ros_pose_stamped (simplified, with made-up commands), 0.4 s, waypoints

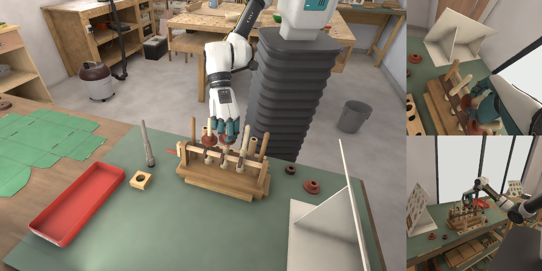R 544 -359 198, 0 1 -100, 98 19 1, 22, tips 15 27 125, 24 63 125, 7 64 126, -10 41 65, -21 39 58. Base. Camera 1037 -431 607, -76 0 -65, -1 100 1
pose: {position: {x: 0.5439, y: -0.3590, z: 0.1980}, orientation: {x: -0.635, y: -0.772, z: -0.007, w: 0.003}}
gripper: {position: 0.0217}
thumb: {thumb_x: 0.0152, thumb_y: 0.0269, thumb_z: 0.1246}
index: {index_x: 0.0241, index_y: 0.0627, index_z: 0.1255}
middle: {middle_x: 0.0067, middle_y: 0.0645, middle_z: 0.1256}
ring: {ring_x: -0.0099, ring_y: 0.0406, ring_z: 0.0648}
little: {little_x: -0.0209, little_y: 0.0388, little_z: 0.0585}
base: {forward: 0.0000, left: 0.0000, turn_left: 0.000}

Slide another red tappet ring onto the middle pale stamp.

pose: {position: {x: 0.5441, y: -0.3591, z: 0.1759}, orientation: {x: -0.636, y: -0.772, z: -0.007, w: 0.001}}
gripper: {position: 0.0202}
ring: {ring_x: -0.0099, ring_y: 0.0407, ring_z: 0.0649}
little: {little_x: -0.0205, little_y: 0.0388, little_z: 0.0584}
